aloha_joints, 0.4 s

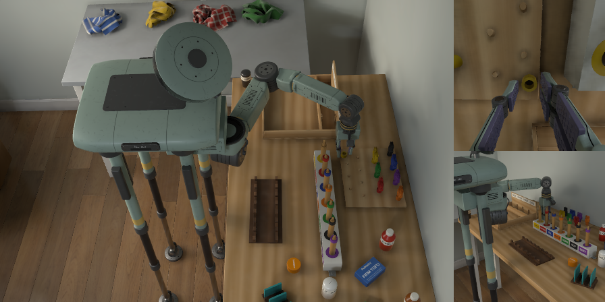R joints -72 96 83 111 82 95 50, 668 123 42, 0 0 -100, -100 0 0, 33. Torso joints 615. Base. Camera 363 -1213 1680, -8 63 -77, 100 3 -7
[-1.249, 1.672, 1.444, 1.940, 1.431, 1.652, 0.870, 0.27, 0.615, 0.000, 0.000, 0.000]

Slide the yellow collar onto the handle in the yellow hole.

[-1.249, 1.663, 1.456, 1.944, 1.443, 1.643, 0.870, 0.12, 0.615, 0.000, 0.000, 0.000]
